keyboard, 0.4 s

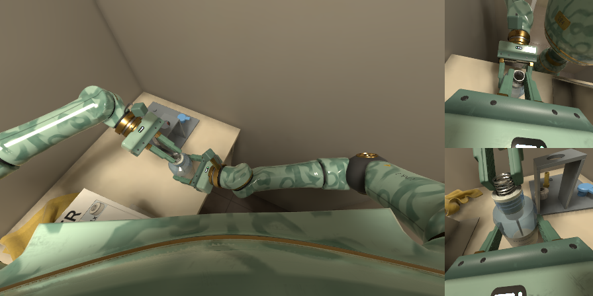R -129 523 205, -87 37 32, 35 0 94, 68. L -138 437 209, 73 59 -35, -44 1 -90, 22. Base. Camera 586, 0 88 47, 100 0 0

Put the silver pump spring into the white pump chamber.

R> x6 L> s1 z11
